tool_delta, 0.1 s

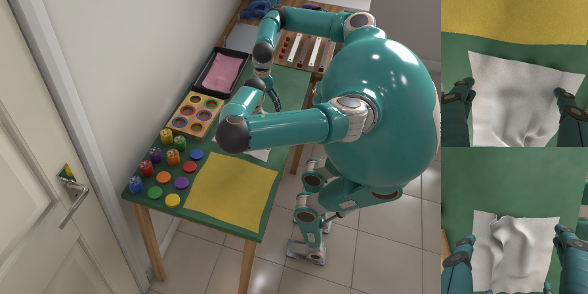R 163 955 1035, 5 100 -2, 95 -5 -32, 126, tips 0 -75 146, 12 74 147, -12 74 147. L 113 976 876, 0 100 0, -95 0 33, 126, tips 0 75 145, 12 -74 147, -12 -74 147. Base. Camera 1009, 1 76 65, 100 -1 0

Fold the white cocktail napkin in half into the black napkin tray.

R502499500498500500500t500500500i500500500m500500500 L499500497t500501500i500500500m500500500 B500500500
